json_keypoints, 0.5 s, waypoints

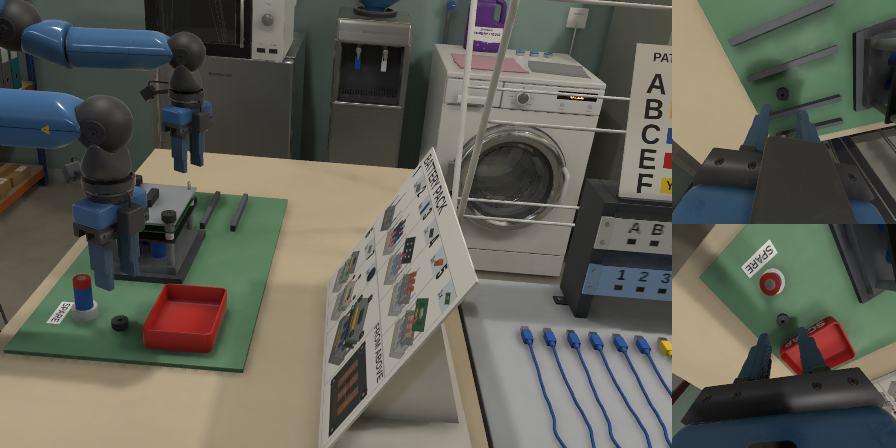R 538 -220 902, 1 0 -100, 42 91 0, 38. L 531 231 903, 0 0 -100, -47 -88 0, 38. Base. Camera 863 -1061 1414, -2 90 -43, 100 5 7
{"right": {"points": [537.1, -220.5, 1022.2, 525.6, -246.9, 902.1, 550.3, -193.9, 902.3]}, "left": {"points": [529.9, 230.6, 1023.5, 516.8, 205.3, 903.4, 544.2, 256.2, 903.6]}, "base": [0.0, 0.0, 0.000]}

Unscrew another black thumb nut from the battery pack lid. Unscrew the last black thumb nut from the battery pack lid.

{"right": {"points": [552.3, -154.6, 1083.9, 524.3, -162.8, 963.9, 580.5, -146.6, 963.9]}, "left": {"points": [506.6, 165.2, 1083.1, 478.1, 165.3, 963.0, 535.9, 165.0, 963.2]}, "base": [0.1, 0.0, 0.000]}
